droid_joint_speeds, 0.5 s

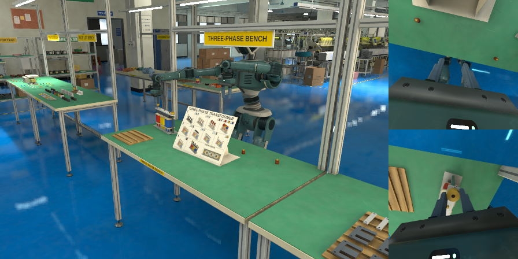R joints 81 55 -81 49 -94 87 -118, 537 -524 983, 1 0 -100, -93 -36 -1, 30. L joints 107 36 -93 106 -75 93 -110, 420 124 1125, 0 0 -100, 0 -100 0, 43. Torso joints 460. Base. Camera 1843 1436 1506, -63 -72 -30, -75 66 0

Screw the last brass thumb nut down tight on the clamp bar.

[0.08, 0.03, 0.01, 0.05, -0.02, 0.07, 0.03, 1.00, 0.00, 0.01, 0.00, 0.01, 0.00, 0.00, 0.00, 0.61, 0.000, 0.000, 0.000, 0.000]
